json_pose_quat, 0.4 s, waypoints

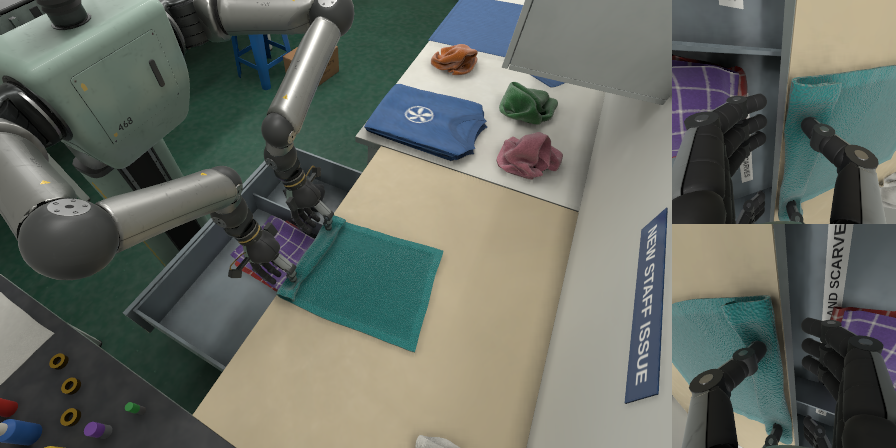R 481 -70 798, 40 3 -91, -91 1 -40, 37, tips 0 -28 145, 23 26 147, 0 26 147, -23 26 147. L 480 105 799, 38 -2 -93, 93 1 38, 36, tips 0 28 145, 23 -26 146, 0 -26 146, -23 -26 147. Base. Camera 832 -357 1592, -32 49 -81, 87 49 -4
{"right": {"position": [0.481, -0.070, 0.798], "rotation": [0.155, -0.690, 0.694, -0.136], "gripper": 0.037, "thumb": [0.000, -0.028, 0.145], "index": [0.023, 0.026, 0.147], "middle": [0.000, 0.026, 0.147], "ring": [-0.023, 0.026, 0.147]}, "left": {"position": [0.480, 0.105, 0.799], "rotation": [0.142, 0.692, 0.696, 0.130], "gripper": 0.036, "thumb": [0.000, 0.028, 0.145], "index": [0.023, -0.026, 0.146], "middle": [0.000, -0.026, 0.146], "ring": [-0.023, -0.026, 0.147]}, "base": [0.000, 0.000, 0.000]}

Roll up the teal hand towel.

{"right": {"position": [0.480, -0.071, 0.789], "rotation": [0.152, -0.691, 0.694, -0.133], "index": [0.023, 0.027, 0.147], "middle": [0.000, 0.027, 0.147], "ring": [-0.023, 0.027, 0.147]}, "left": {"position": [0.480, 0.105, 0.790], "rotation": [0.139, 0.692, 0.696, 0.127], "gripper": 0.037}}
